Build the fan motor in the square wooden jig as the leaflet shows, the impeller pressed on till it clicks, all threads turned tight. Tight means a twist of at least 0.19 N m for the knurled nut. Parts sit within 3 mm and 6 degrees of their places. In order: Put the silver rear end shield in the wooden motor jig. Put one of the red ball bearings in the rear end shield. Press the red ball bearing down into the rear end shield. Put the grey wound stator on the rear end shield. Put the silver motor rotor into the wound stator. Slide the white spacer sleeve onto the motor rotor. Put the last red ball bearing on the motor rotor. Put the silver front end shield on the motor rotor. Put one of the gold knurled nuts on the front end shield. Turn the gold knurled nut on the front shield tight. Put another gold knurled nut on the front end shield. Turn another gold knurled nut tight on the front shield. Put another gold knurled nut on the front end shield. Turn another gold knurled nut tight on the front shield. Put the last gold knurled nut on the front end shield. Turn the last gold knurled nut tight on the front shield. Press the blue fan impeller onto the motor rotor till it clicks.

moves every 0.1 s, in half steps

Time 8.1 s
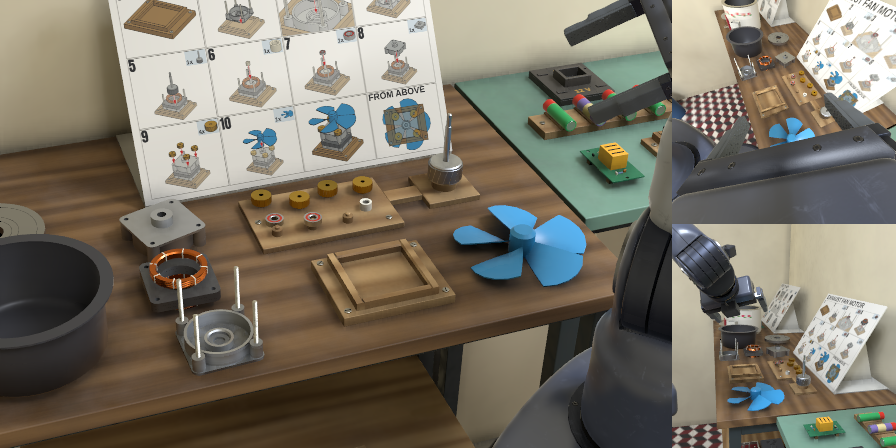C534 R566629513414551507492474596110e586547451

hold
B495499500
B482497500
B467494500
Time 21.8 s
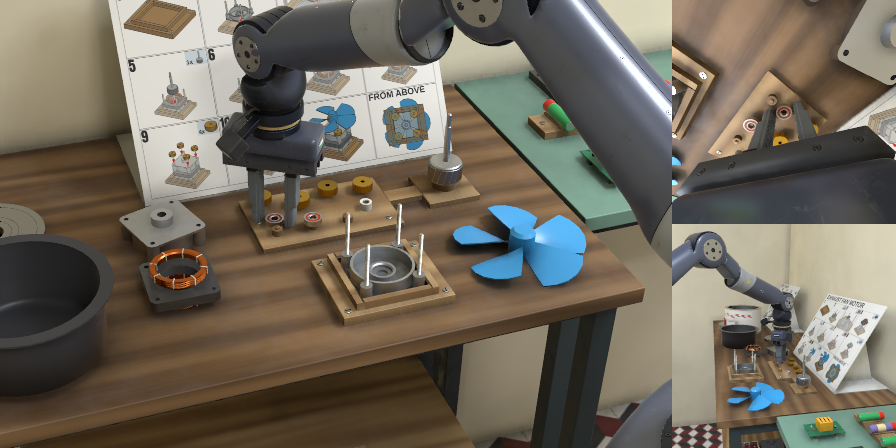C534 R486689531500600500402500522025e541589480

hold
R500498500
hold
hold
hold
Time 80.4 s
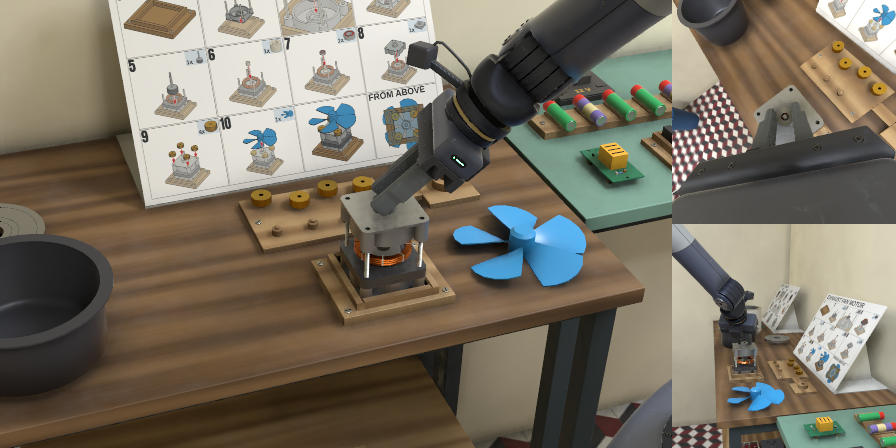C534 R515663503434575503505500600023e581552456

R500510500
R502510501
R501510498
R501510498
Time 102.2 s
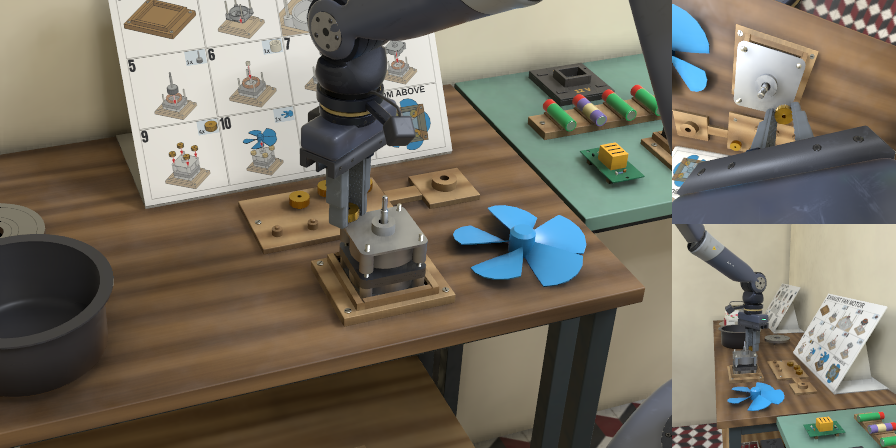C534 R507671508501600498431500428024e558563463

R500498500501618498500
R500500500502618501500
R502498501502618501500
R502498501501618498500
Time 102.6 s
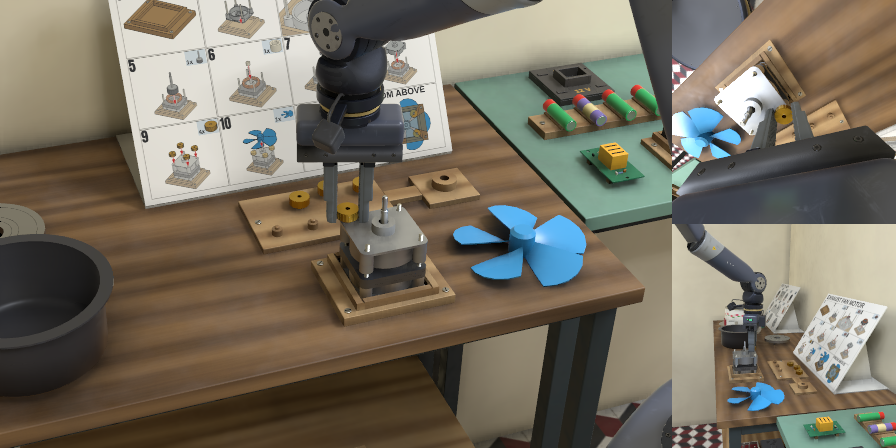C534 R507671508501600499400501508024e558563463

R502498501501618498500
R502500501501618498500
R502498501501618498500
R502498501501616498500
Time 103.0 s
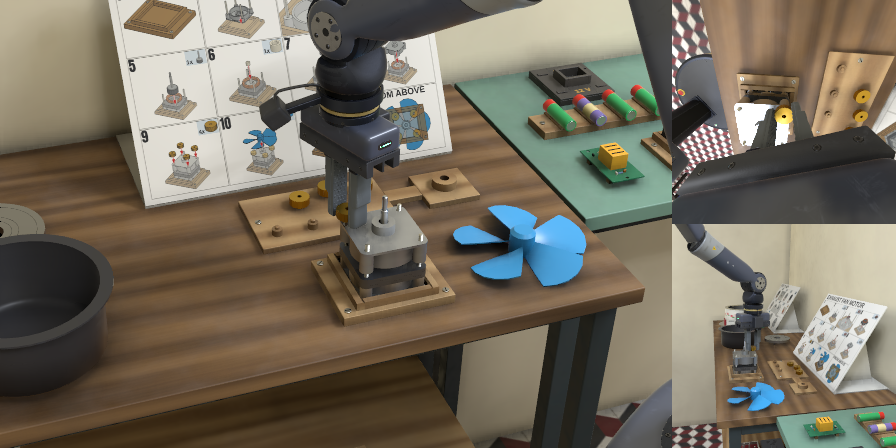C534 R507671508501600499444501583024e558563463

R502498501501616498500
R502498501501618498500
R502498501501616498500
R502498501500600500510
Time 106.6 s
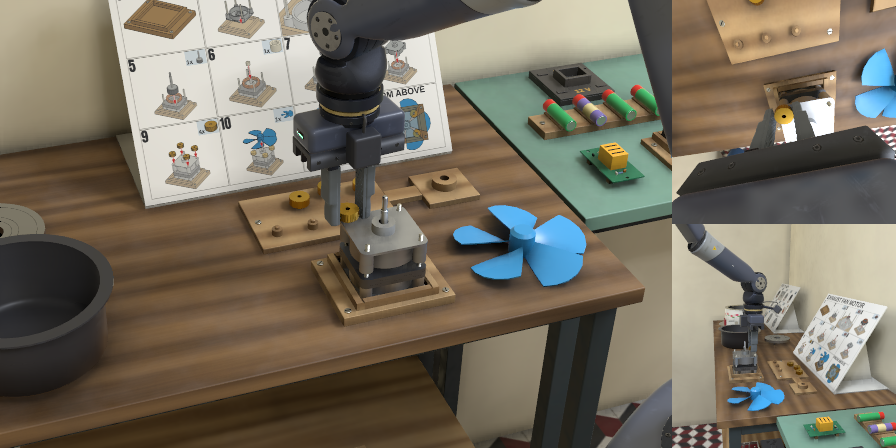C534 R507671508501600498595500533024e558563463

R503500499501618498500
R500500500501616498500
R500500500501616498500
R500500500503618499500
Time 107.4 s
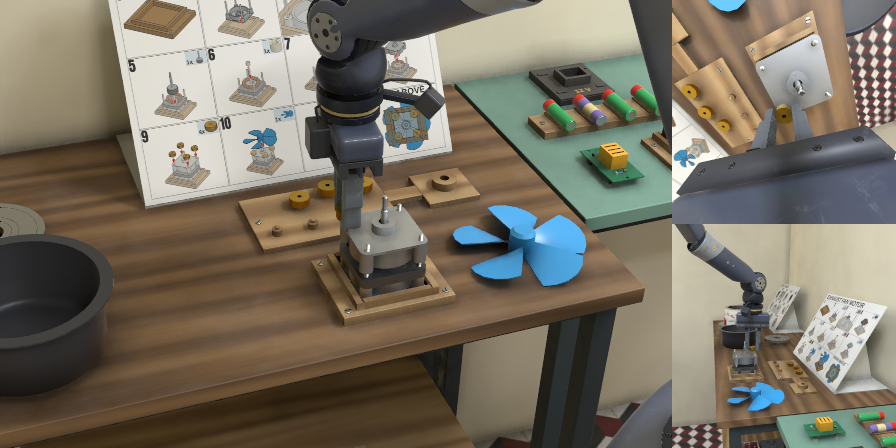C534 R507671508501600499511499401023e558563463

R500500500500616500500
R500500500500616500500
R500500500500616500500
R500500500500618500500
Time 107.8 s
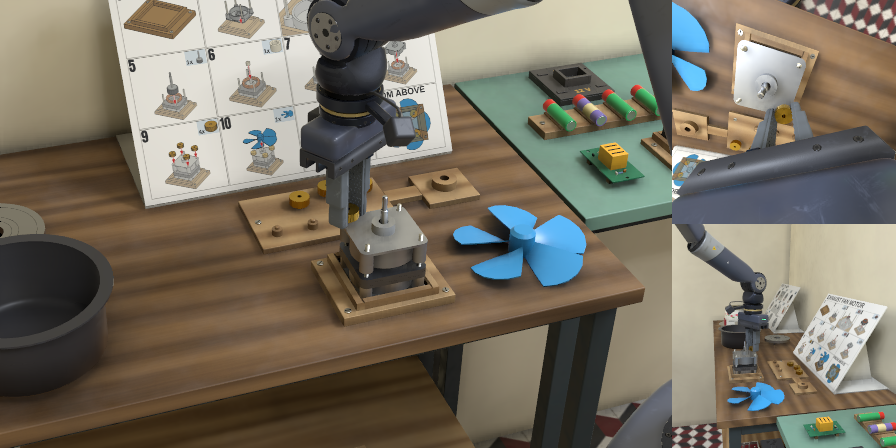C534 R507671508501600499431500428023e558563463

R500500500500620500500
R502500501501616498500
R502500501501616498500
R502500501500618500500
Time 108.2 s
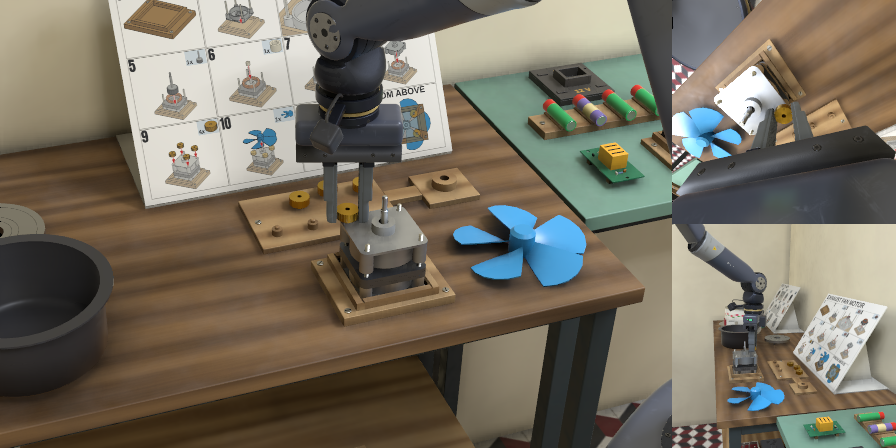C534 R507672508501600499400501510023e558563463

R501500498500616500500
R501498498501616498500
R501498498501618498500
R501498498501616498500
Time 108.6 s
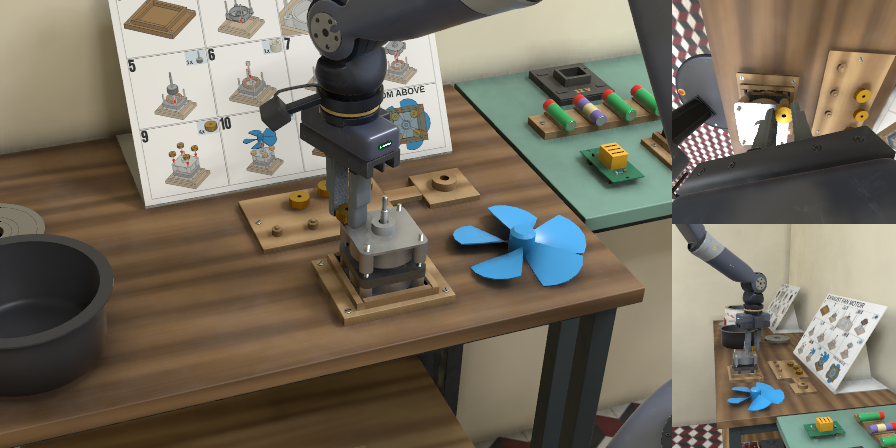C534 R507672508501600499444502583022e558563463

R500498500500618500500
R500498500500618500500
R500498500501616498500
R500498500501604498510
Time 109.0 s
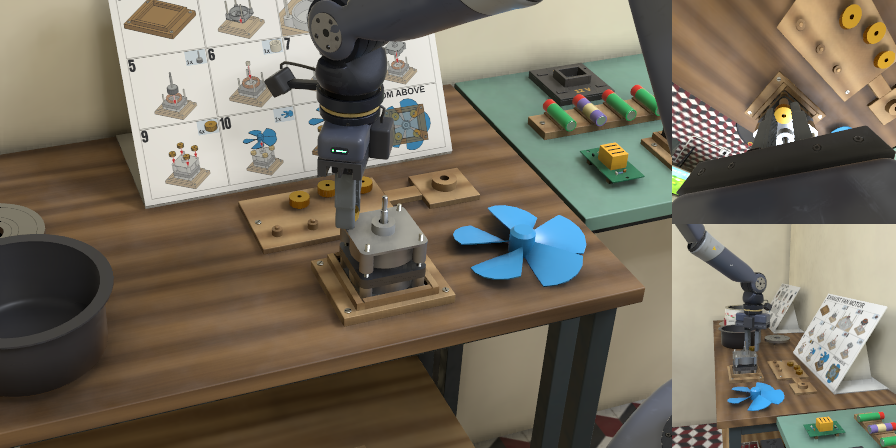C534 R507672508501600499528501596022e558563463

R500498500500520500508
R500500500500430500500
R503500499500388500500
R503498499499382502500
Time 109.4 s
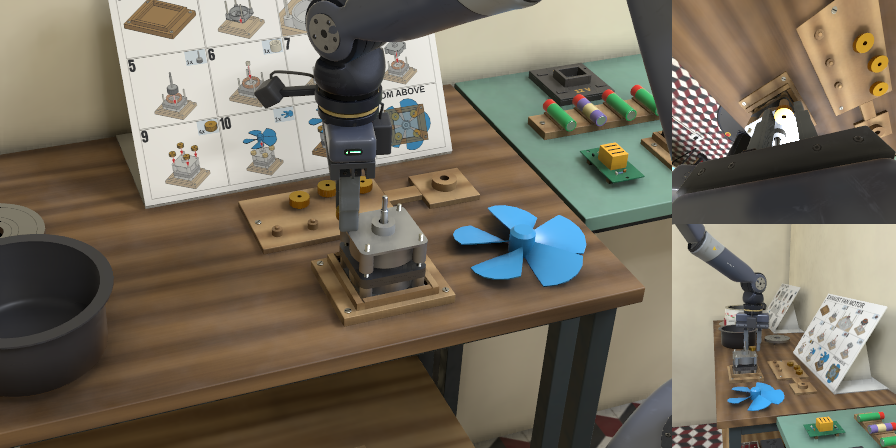C534 R507672508501600499480501598030e558563463

R503498499499382502500
R502498501500382500500
R502500501500382500500
R501500498499384502500
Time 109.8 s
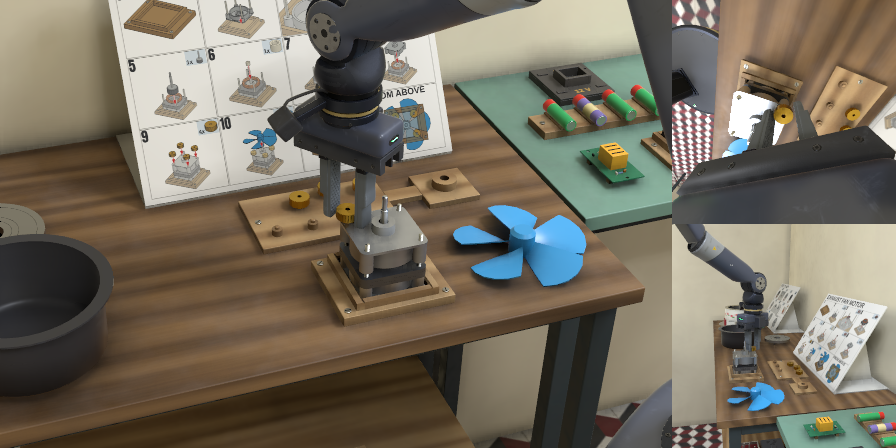C534 R507672508501600499411502545030e558563463

R503498499499382502500
R502498501499384502500
R502500501500382500500
R501500498500384500500
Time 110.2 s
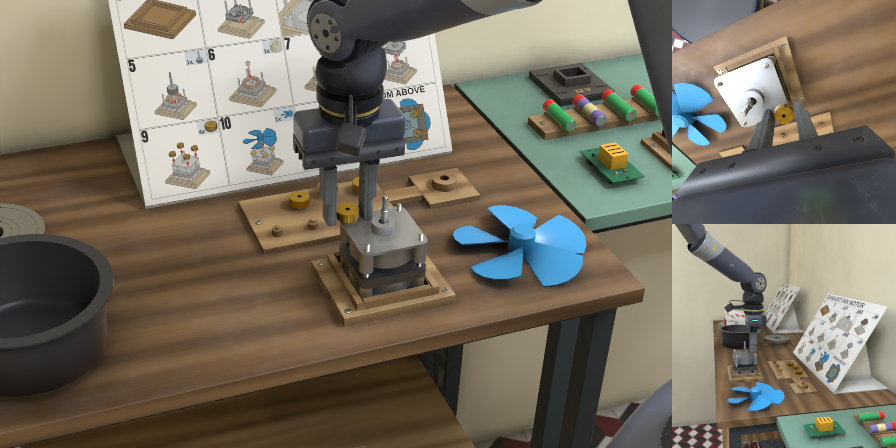C534 R507672508501600499408501460030e558563463

R501498498500384500500
R503498499500384500500
R502498501499384502500
R502498501499384502500
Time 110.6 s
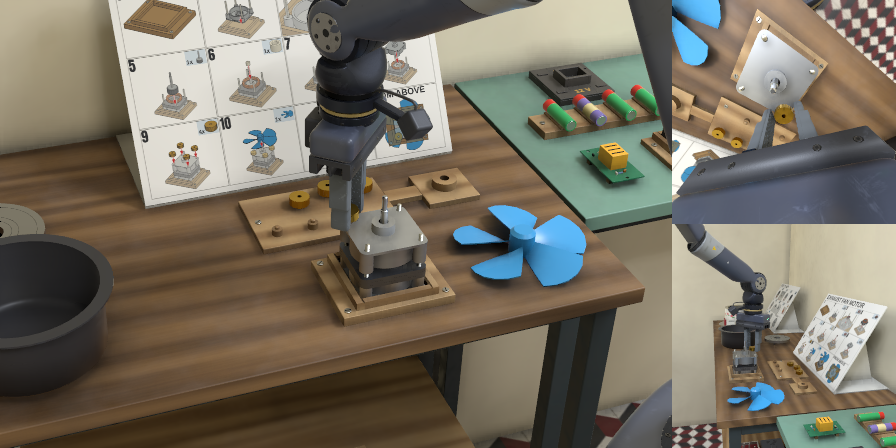C534 R507672508501600499474499403030e558563463

R502498501500384500500
R501500498500384500500
R501500498500382500500
R503498499500384500500
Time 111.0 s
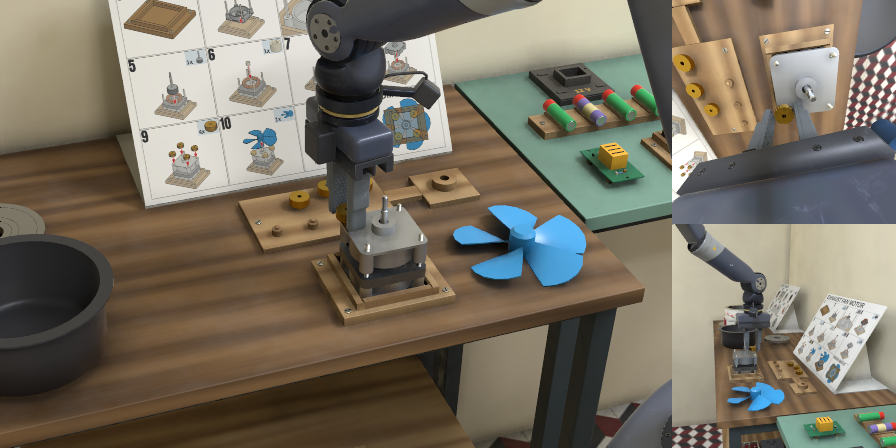C534 R507672508501600499558498419030e558563463

R503498499499382502500
R502498501499382502500
R502500501500382500500
R500500500500382500500
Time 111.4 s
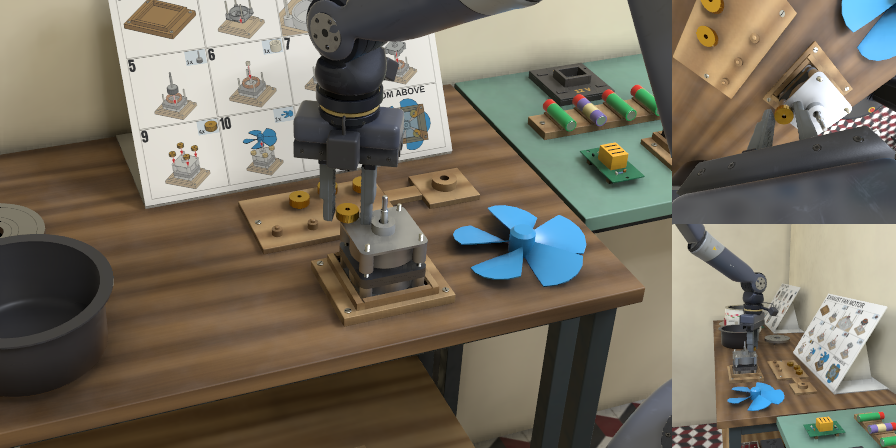C534 R507672508501600499600498495030e558563463

R501498498499380502500
R503498499499390502500
R503498499500432500500
hold
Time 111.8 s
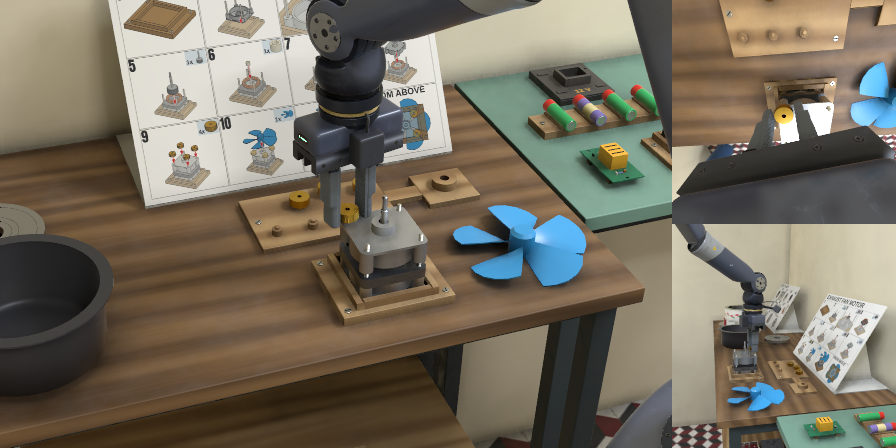C534 R507671508502600499583499555030e558563463

hold
R502500501499500502500
hold
hold
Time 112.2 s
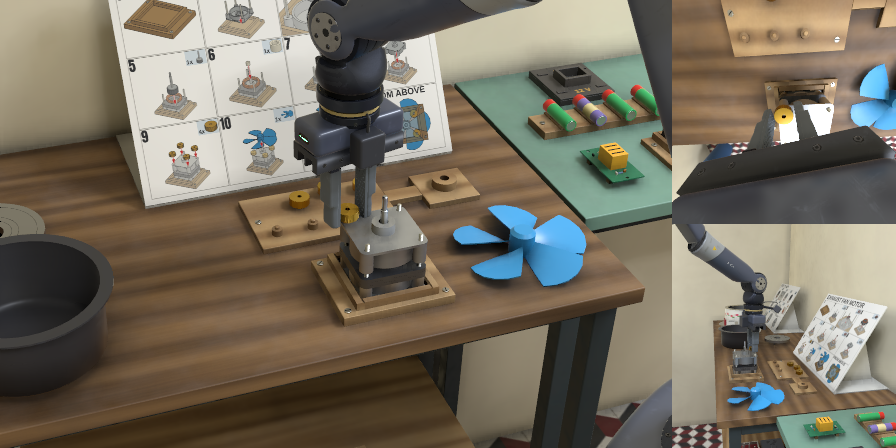C534 R507672508501600498583500555030e558563463

R501498498501546498470
R501498498501592498500
R502498501502608501500
R502498501502606501500
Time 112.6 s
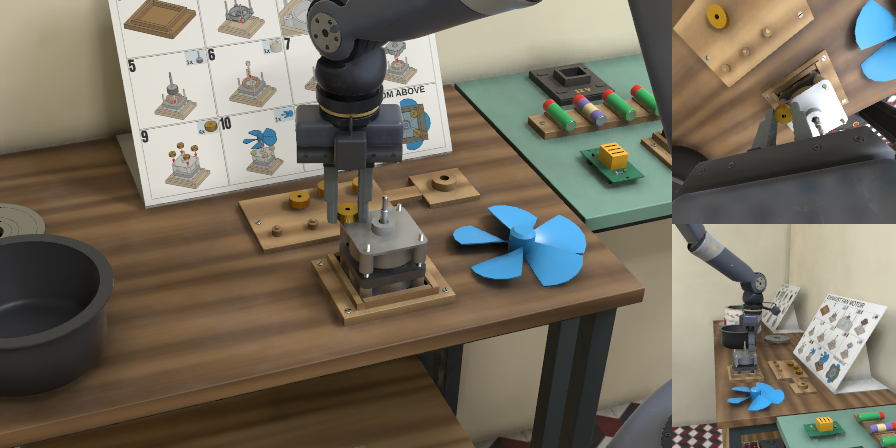C534 R507672508501600499600499495022e558563463

R502498501500606500500
R502498501500610500500
R502498501501610498500
R502498501501606498500
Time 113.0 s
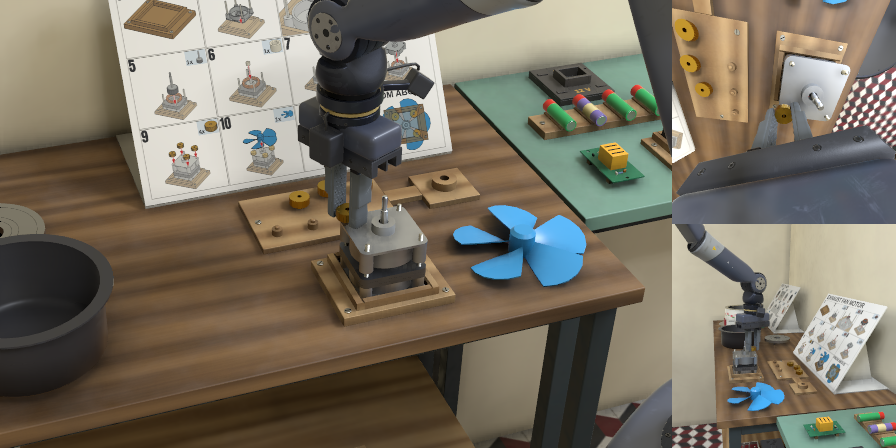C534 R507672508501600499563499423022e558563463

R502498501501608498500
R502498501501608498500
R502498501501608498500
R502498501500608500500
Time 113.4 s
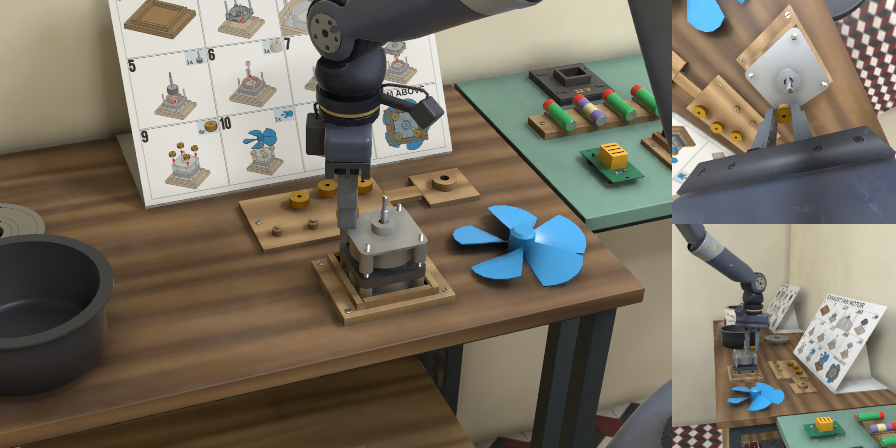C534 R507672508501600499487499401022e558563463

R502498501500608500500
R502498501501606498500
R503498499501606498500
R503498499500608500500
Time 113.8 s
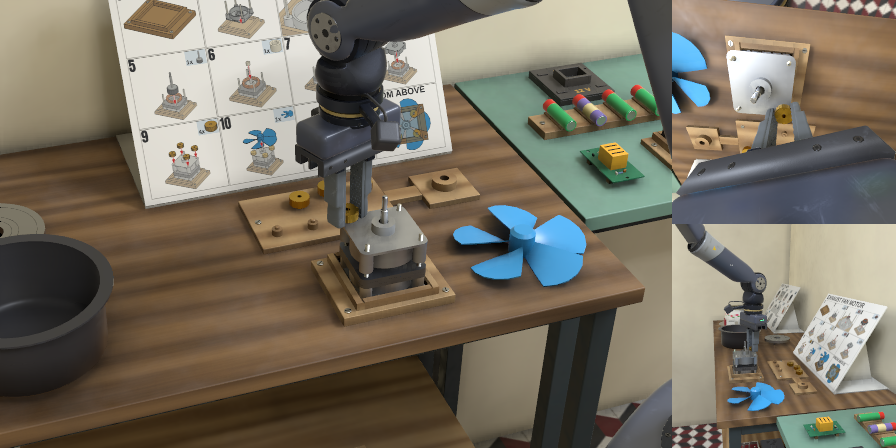C534 R507672508501600499419500442022e558563463

R502498501500608500500
R502498501501604498500
R502498501501592498500
R501498498501580498500
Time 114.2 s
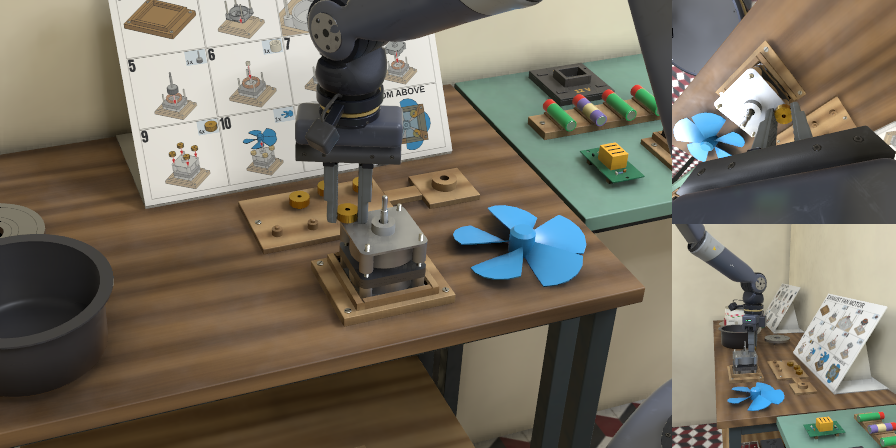C534 R507672508501600499401501512022e558563463

R501498498501576498500
R503498499500570500500
R502498501500554500500
R500498500500536500500
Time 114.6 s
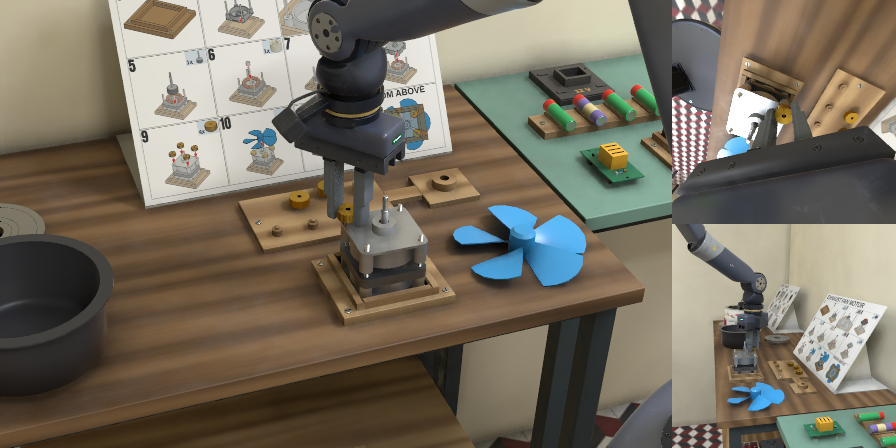C534 R508672508501600499416501554022e558563463

R501498498500528500500
R503498499500490500500
hold
hold
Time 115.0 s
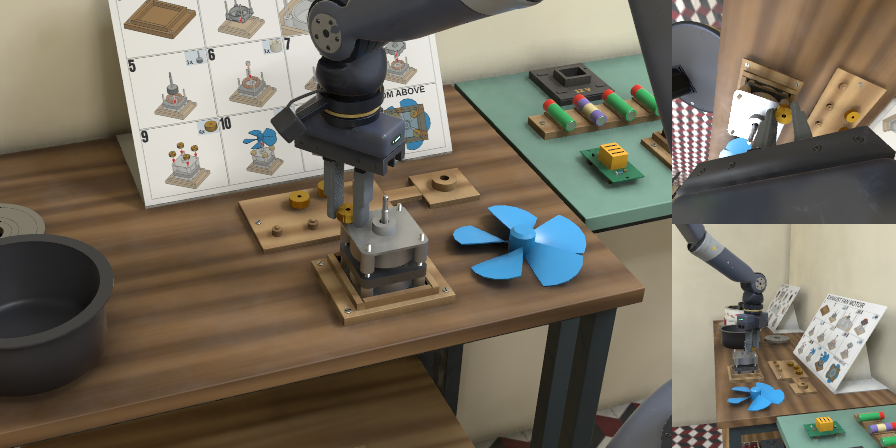C534 R507672508501600499415501553022e558563463

hold
hold
R502498501500522500500
R502498501500544500500
R501498498500534500500
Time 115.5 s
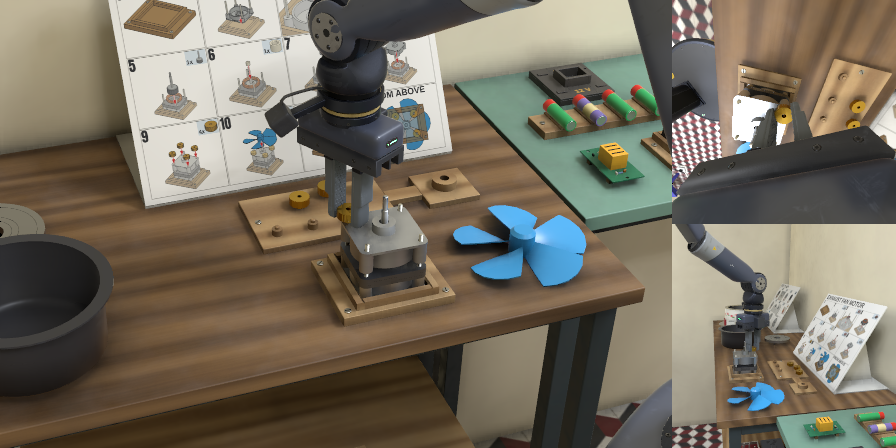C534 R508672508501600499426502567022e558563463

R501498498500514500500
hold
hold
hold
R501498498500502500510
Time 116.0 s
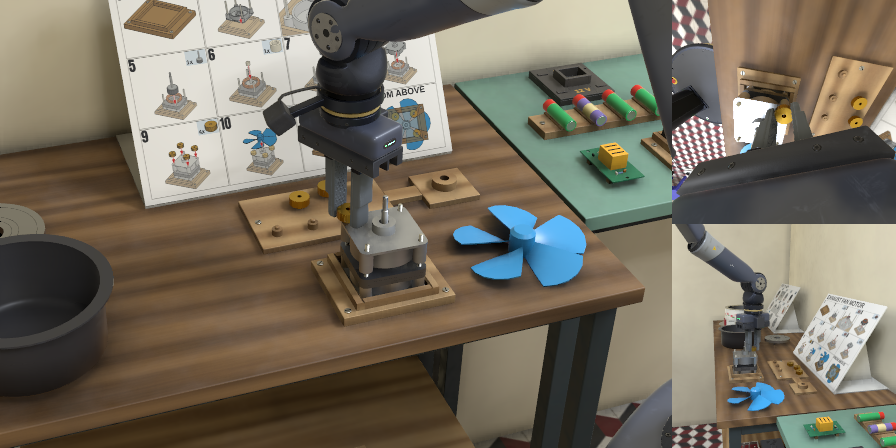C534 R508672508501600499428501569022e558563463

R501498498500502500509
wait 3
R502500501
hold
hold
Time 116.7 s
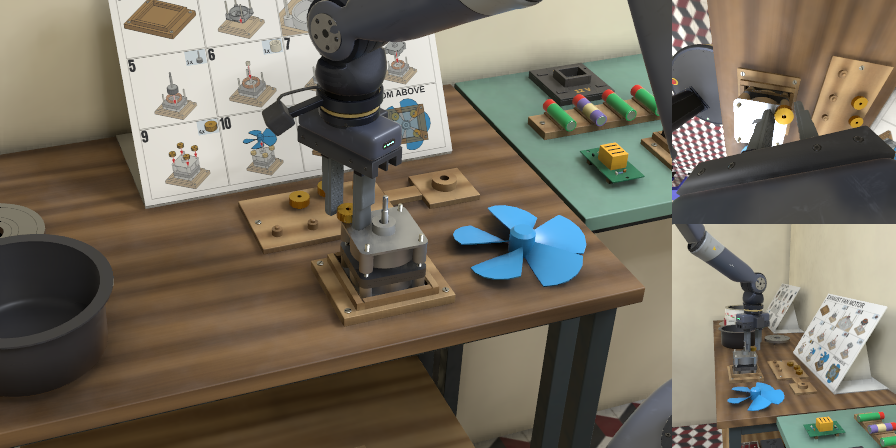C534 R507672508501600499428502570031e558563463

hold
R499468506500492500500
R495444515500476500500
R486460537500446500500
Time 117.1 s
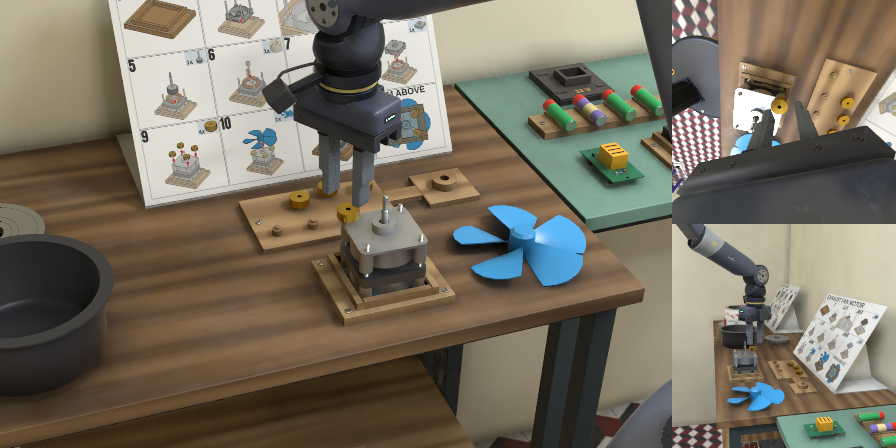C534 R506664511501600499419501559031e559562462

R474490559499416502500
R473510562499402502500
R477516558502400501509
R479518552502400501500
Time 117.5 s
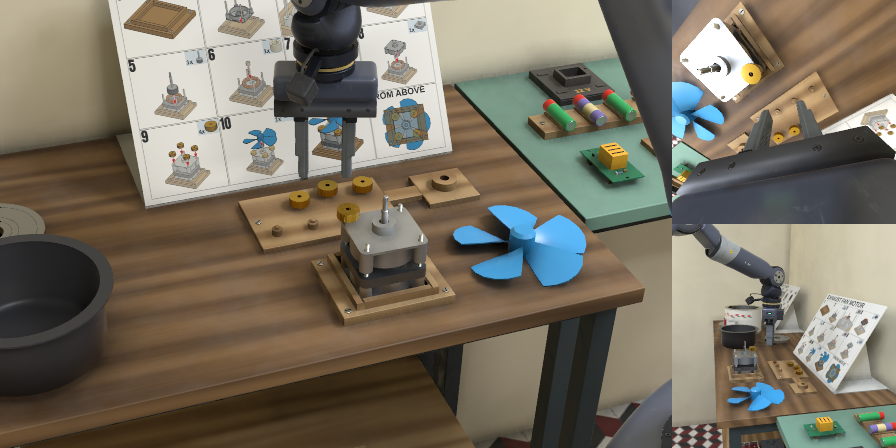C534 R500667524501600499401501490040e554569470

R479520548502400501500
R479524548502400501500
R482528547502400501500
R482536547502400501500
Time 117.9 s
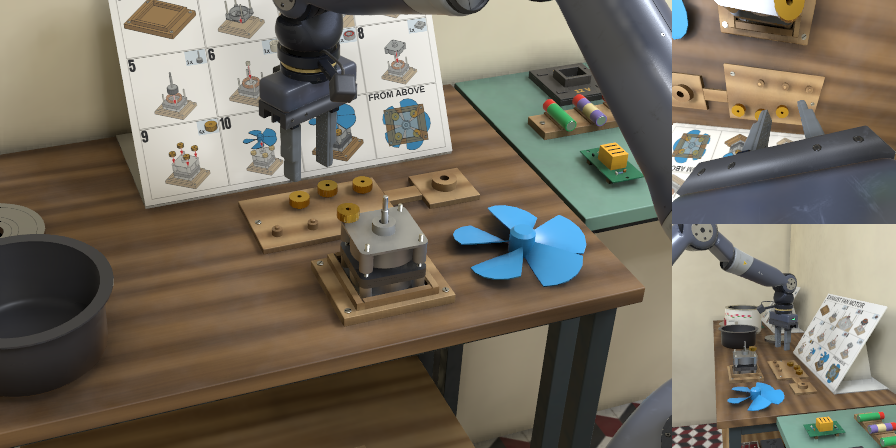C534 R495673534500600500435500424040e549578478

R481542542502402501500
R486546531502416501500
R492544518502436501500
R498528510500464500500
